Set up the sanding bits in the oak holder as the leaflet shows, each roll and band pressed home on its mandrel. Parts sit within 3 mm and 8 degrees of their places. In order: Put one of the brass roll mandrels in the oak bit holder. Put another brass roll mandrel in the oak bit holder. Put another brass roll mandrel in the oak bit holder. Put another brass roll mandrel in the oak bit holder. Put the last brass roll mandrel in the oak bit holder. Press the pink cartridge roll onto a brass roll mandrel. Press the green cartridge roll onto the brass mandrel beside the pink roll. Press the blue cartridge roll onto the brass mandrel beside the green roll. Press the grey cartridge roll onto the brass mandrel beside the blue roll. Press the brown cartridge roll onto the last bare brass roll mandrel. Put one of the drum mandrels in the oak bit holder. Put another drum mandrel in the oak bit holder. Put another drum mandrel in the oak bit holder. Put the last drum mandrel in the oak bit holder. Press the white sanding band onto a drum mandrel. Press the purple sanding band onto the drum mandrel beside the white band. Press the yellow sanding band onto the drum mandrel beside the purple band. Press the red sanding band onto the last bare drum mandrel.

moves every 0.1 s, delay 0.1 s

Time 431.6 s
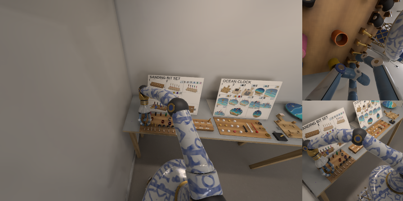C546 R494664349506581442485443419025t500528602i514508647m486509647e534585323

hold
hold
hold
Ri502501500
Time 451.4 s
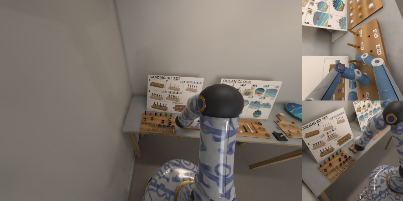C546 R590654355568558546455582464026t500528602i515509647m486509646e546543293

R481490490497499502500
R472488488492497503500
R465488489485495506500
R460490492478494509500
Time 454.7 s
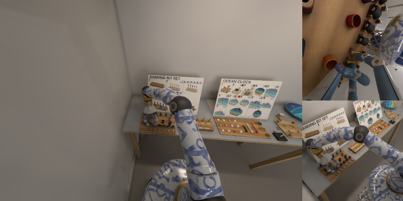C546 R506664348516579441479444420026t500528602i515509647m485509646e536582322

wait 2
Ri496498500m503498500
hold
Rm503498500
Ri496498500m503498500
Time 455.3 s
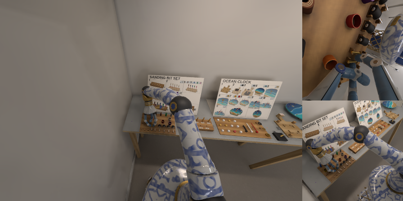C546 R506664348516579441479444420022t500528602i512507647m488507646e536582322

Ri496498500m503498500
Ri496498500m504498500
Ri496497499m504498500
Rt500499499i495497499
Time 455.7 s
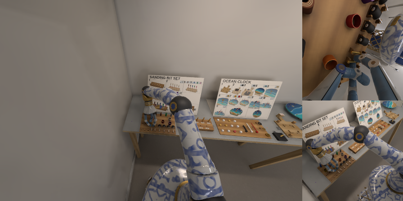C546 R506664348516579441479444420018t500528602i510506648m490506647e536582322

Rm503498500
Rt500499498i493497497m504497499
Rt500500498i492497496m505497499
Rm508497497
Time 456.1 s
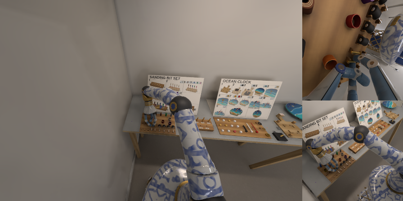C546 R506664348516579441479444420016t500527600i509504648m490504648e536582322

Ri492498496m508498496
R500497500
R500493500
Rt500499498i497500498m503502498
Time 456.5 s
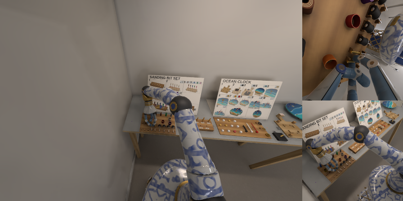C546 R506663348516579441479444420015t500527599i508504647m491503648e536582322

Rt500499499m504503498
Rt500499499i496501498m506504498
R500499500t500500499i494501497m508502497
R500498500i492500497m510500496
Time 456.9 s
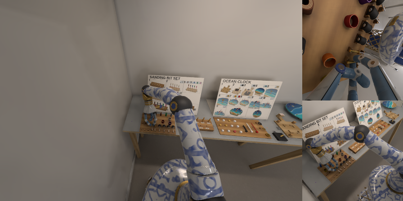C546 R506662348516579441479444420016t500526598i509505647m491506648e536581322

R500494500t500501501i491499497m509498496
R501490500501501499500
R506488500505502498500
R512487500510503496500
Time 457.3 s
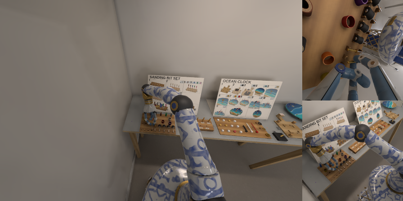C546 R506659348517580442478446419016t500527598i509505648m492507647e537579321

R519485500516505493500
R525485500520506491500
R534484501523508490500
R542484502525508489500
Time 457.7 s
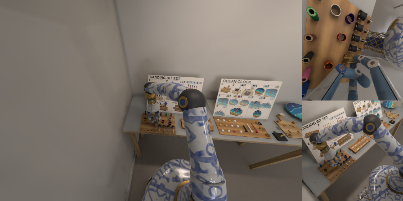C546 R515654349521590461467469411016t500528599i509505648m491506647e541564313

R549484503526508489500
R551485503526508489500
R554487503526508489500
R555488504526508489500
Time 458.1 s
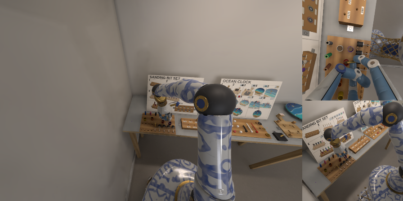C546 R536648351532594493454510412016t500528599i509505648m491506647e546546296

R555490504526509488500
R554492504526509488500
R551495504526509488500
R547497503526508488500
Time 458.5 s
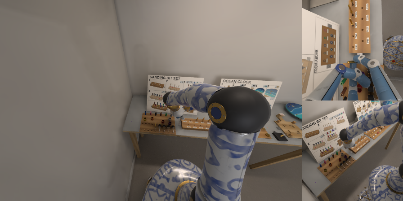C546 R560644354548585522448548429016t500527599i509505648m491506647e547537282

R540500503526508488500
R532503502524507489500
R523506503520506491500
R515507503515505493500
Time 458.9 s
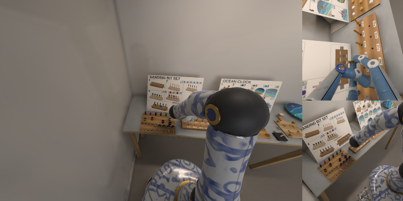C546 R576644355562566543451575456016t500528599i509505648m491506647e544536281

R508508502509503496500
R504509501505501498500
R501506501
hold
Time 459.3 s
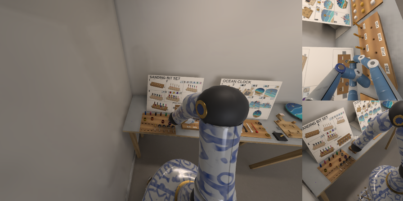C546 R579647356567557548453582467016t500528599i509505648m491506647e542539287

R500500500
hold
hold
R500502499501500501500
R500504498502500502500
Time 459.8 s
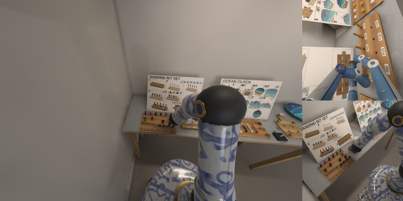C546 R579647356567557548453582467016t500528599i509505648m491506647e542540287

R500505498
R501506499501500501500e496502503
R500506500
R500506500
